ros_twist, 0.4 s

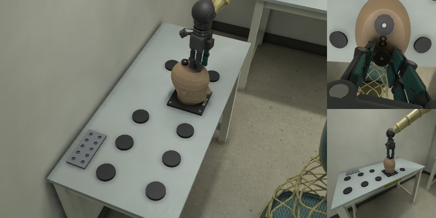R 693 -152 1016, 1 0 -100, -30 -95 0, 34. Base. Camera 483 945 1932, 21 -65 -73, -95 -31 0

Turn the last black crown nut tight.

twist: {linear: {x: 0.000, y: -0.001, z: 0.000}, angular: {x: -0.01, y: 0.01, z: 2.02}}
gripper: {position: 0.034}
cmd_vel: {linear: {x: 0.000, y: 0.000}, angular: {z: 0.000}}
